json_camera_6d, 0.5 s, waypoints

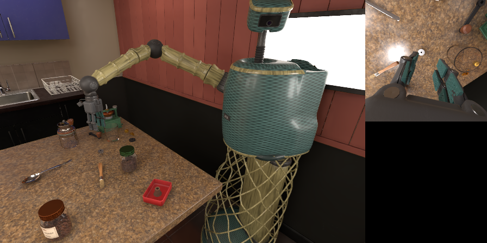R -474 21 1088, 0 91 41, 37 -39 85, 46. Base. Camera 637, 0 -91 -41
{"arm": {"position": [-0.474, 0.021, 1.088], "rotation": [-0.930, -0.150, 0.334, 0.366, -0.386, 0.846], "gripper": 0.046}, "base": [0.000, 0.000, 0.000]}

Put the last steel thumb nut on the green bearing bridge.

{"arm": {"position": [-0.474, 0.094, 1.098], "rotation": [-0.966, 0.106, -0.235, -0.258, -0.398, 0.881], "gripper": 0.046}, "base": [0.000, 0.000, 0.000]}
